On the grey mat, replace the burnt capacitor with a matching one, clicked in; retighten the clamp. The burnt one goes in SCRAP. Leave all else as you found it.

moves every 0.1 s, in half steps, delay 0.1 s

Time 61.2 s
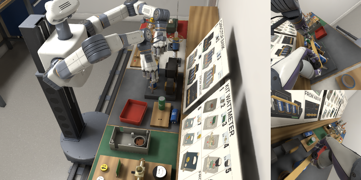C544 R507709487500600500519500402030t515524624i523569625m506570626r490540566l479539560e451635451 L517709537500600500520500598030t515476624i524431625m506431625r490460566l479461560e482677628

L497500499500504500500
R497500502501500502500 L497500499
hold
Rt500504500i500497501m500496500 Lt500497500i500503500m500504500
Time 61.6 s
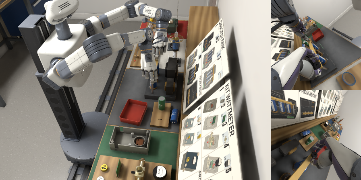C544 R507709488500600500515500401030t515524624i523569625m506570626r490540566l479539560e452635453 L517709537500600500524500597030t515476624i524431625m506431625r490460566l479461560e484678627

R500500500500498500500t500505500i500496501m500494500 Lt500496500i500505500m500505500
Rt500505500i500495500 L500500500502498499500m500505500
R500498500500496500500t500505500i500493500m500494500 L500500500502496499500t500497500i500505500m500505500
R502500499500496500500t499504500i500493500m500494500 L500500500500496500500t500501500i500505500m500505500
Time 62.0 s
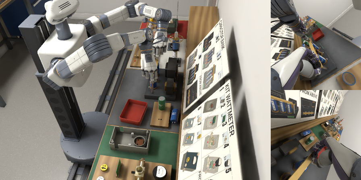C544 R507709488500600500516500401021t516529625i523565626m506565626r490540566l479539560e452635453 L517709537500600500524500597022t515473624i524435625m506436625r490460566l478461560e484678627

R500500500500494500500t499499500i500494500m500499500 L500500500500494500500i500505500m500505500
R500500500500492500500t500506498i500497498m500497498 L500500500500492500500i500501500m500505500
R498500501500488500500t501514496i499495498m500494497r500500497l500500497 L500500500500488500500t500498500i500502500m500501500
R500500500500482500500t501516496i499495498m500493497 L499500503500482500500t501490498i499504498m500503498r500499499l500500499
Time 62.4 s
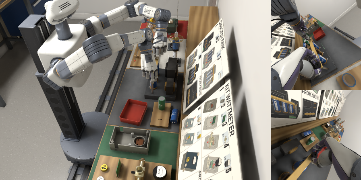C544 R507709487499600500520500402018t515529625i524561626m506563626r490540566l479539560e452635452 L517709537500600500519500598020t515474624i524439626m506440626r490460566l478461560e483678627

R500500500500454500500t501515496i499494498r500500497 L499500503500454500500t502483496i499508497m500506496r500500497l501500497e480484528
R500500500500418500500m500493497r500500497l501500498 L498500501500422500500t502483496i498509497m500508496e467464541
R499498498500398500500i499494498m500492497r500500497l501501498 L500498500500402500500t502485496r500500497l501499497
R499500498500396500500m500493497l501501498 L499498498500398500500t503484495i498510497m500509496r500500497l501499497e472450523
